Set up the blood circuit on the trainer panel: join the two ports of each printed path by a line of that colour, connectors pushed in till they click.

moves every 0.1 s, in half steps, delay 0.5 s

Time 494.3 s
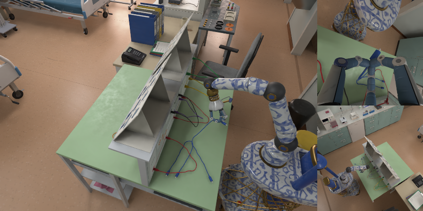C549 R595748432532580449448470420000t500491633i508502630m496506634e640673420

R502442508496546500500i490497493m515488486
R500442507496544500500t500512491i488496491m516487484
R500440507497544501500t500513490i487495490m518486482
R499440506497546501500i486495489m519486481
R500442504497546501500t500513490
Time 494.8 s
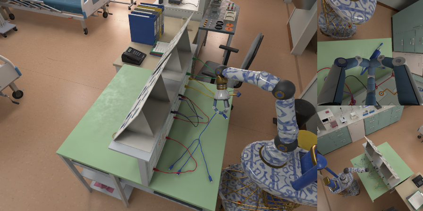C549 R595733435507578438419469451000t500491633i508502630m496506634e649668419

R500440504496546502500
R499440506496546502500
R499440506498544503500t500510493i490497494m514487486
R500442504499544502500m514488487
R500442504499546502500
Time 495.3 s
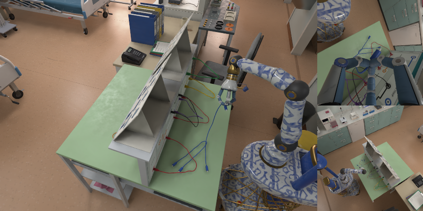C549 R594717437480577439406468492000t500491633i508502630m497506634e659663412

R498442503498544503500
R498442503498544503500
R498444503498544503500
R498444503498542503500
R499444506499542502500
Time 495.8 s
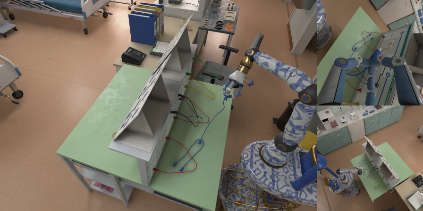C549 R593700439454575453412467533000t500492633i508502630m497506634e669660403

R497444505501544503500
R496444502501544503500
R497446501501542503500t500511492i489497492m515487485
R498446503500540504500t500512491i488496491m517486483
R498448503500540504500t500513489i486495489m518485481
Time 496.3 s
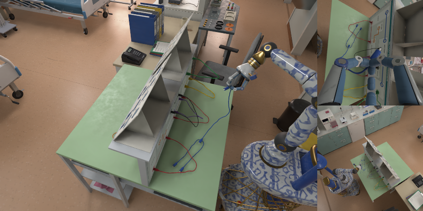C549 R592684441437573475434466567000t500492633i508502630m497506634e678659393

R498454503499536502500t500514489i485495489m519485480
R496462502499530502500
R496468502502526501500
R499474502502520501500
R497480501501514503500t500513490i487496490m517486482
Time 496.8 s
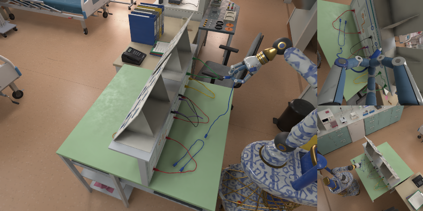C549 R591669443431572502467465588000t500492633i508501630m497506634e683660386

R497490501t500510492i490497493m514487486
R500496500500502500500
hold
hold
hold
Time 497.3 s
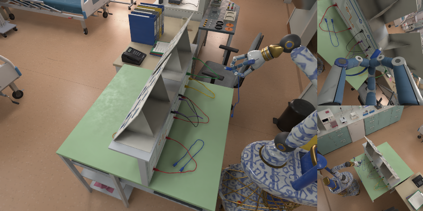C549 R591659444433571522493465593000t500492633i508501630m497506635e682660385

hold
hold
hold
hold
hold
